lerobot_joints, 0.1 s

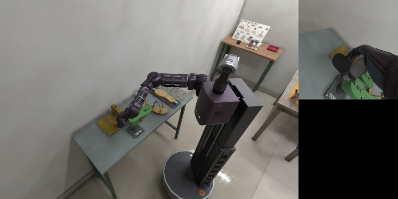R joints 87 22 -107 81 51 -81 109, 602 -106 999, 3 -1 -100, 77 -64 3, 48, tips 13 7 105, 20 69 105, 5 66 106, -8 35 50, -18 33 46. Torso joints 773. Base. Camera 500 635 1939, -8 -71 -70, -100 10 2
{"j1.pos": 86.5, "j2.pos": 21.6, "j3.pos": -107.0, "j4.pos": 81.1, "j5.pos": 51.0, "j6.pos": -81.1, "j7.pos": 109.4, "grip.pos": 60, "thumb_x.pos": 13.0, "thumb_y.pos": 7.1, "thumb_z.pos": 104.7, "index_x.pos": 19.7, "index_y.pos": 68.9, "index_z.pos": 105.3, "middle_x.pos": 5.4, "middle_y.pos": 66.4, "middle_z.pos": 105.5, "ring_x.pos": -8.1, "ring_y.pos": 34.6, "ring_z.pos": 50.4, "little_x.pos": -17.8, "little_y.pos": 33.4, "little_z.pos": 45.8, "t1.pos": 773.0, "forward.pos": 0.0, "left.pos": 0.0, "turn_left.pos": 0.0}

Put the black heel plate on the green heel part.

{"j1.pos": 86.5, "j2.pos": 21.5, "j3.pos": -107.0, "j4.pos": 80.9, "j5.pos": 51.0, "j6.pos": -81.1, "j7.pos": 109.3, "grip.pos": 42, "thumb_x.pos": 13.0, "thumb_y.pos": 12.2, "thumb_z.pos": 104.6, "index_x.pos": 19.6, "index_y.pos": 67.6, "index_z.pos": 105.3, "middle_x.pos": 5.3, "middle_y.pos": 62.4, "middle_z.pos": 104.9, "ring_x.pos": -8.1, "ring_y.pos": 34.8, "ring_z.pos": 50.2, "little_x.pos": -17.1, "little_y.pos": 33.7, "little_z.pos": 46.5, "t1.pos": 773.1, "forward.pos": -30.2, "left.pos": 14.9, "turn_left.pos": -5.1}
